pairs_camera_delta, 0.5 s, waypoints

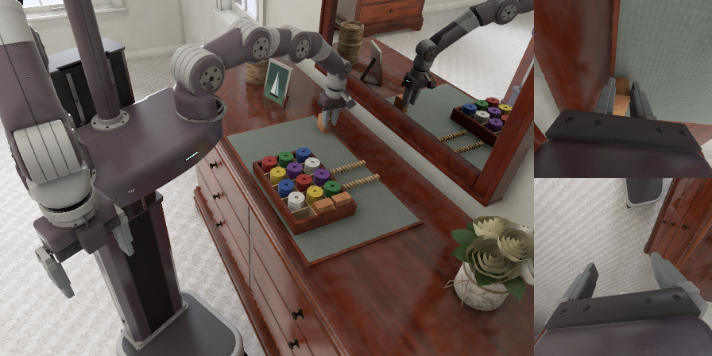R -266 137 622, -2 76 65, 65 -49 58, 94. L 233 -210 1491, -4 71 70, -93 23 -29, 28. Base. Camera 877, 2 -76 -65

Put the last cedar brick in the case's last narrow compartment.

R: position x=+0 y=+0 z=+0 | L: position x=+1 y=-24 z=-21 rotation rx=+0.0 ry=+0.0 rz=+0.1 grip=-6 | base forward=+0 left=+0 turn_left=+0.0
